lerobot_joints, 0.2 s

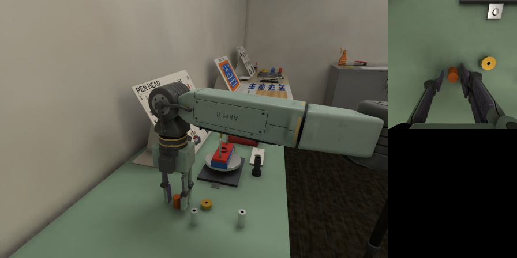R joints -45 97 90 67 84 93 82, 849 122 828, 0 0 -100, -97 25 0, 35. Torso joints 590. Camera 761 541 1186, 9 -92 -38, -100 -9 -2
{"j1.pos": -44.9, "j2.pos": 96.9, "j3.pos": 89.7, "j4.pos": 67.4, "j5.pos": 83.9, "j6.pos": 92.9, "j7.pos": 82.1, "grip.pos": 29, "t1.pos": 590.4}

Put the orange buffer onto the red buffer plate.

{"j1.pos": -44.9, "j2.pos": 97.0, "j3.pos": 89.7, "j4.pos": 67.4, "j5.pos": 83.9, "j6.pos": 93.0, "j7.pos": 82.1, "grip.pos": 0, "t1.pos": 590.4}
